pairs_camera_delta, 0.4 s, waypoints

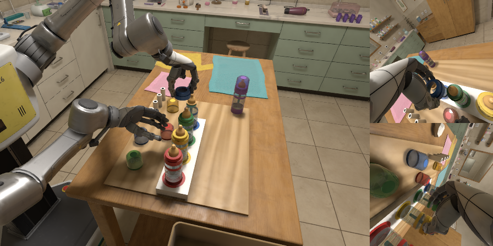R -83 29 750, 88 45 12, 13 -49 86, 61, tips 12 13 134, 25 90 135, 6 90 135, -11 91 132. L -7 -108 769, -3 77 64, -83 33 -44, 47, tips 13 -16 134, 26 -80 135, 7 -79 136, -11 -47 60. Base. Camera 1499, 2 -77 -64

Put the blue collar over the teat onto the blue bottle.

R: position x=+29 y=-46 z=+85 rotation rx=-0.7 ry=-0.4 rz=-0.8 grip=+1 thumb thumb_x=+0 thumb_y=+0 thumb_z=+0 index index_x=+0 index_y=+0 index_z=+0 middle middle_x=+0 middle_y=+0 middle_z=+0 ring ring_x=+0 ring_y=+0 ring_z=+0 | L: position x=+35 y=-14 z=+61 rotation rx=+0.5 ry=-7.5 rz=-6.6 grip=-15 thumb thumb_x=+2 thumb_y=-25 thumb_z=-5 index index_x=-1 index_y=+11 index_z=-2 middle middle_x=-1 middle_y=+14 middle_z=-4 ring ring_x=+0 ring_y=+0 ring_z=+0 | base forward=+0 left=+0 turn_left=+0.0
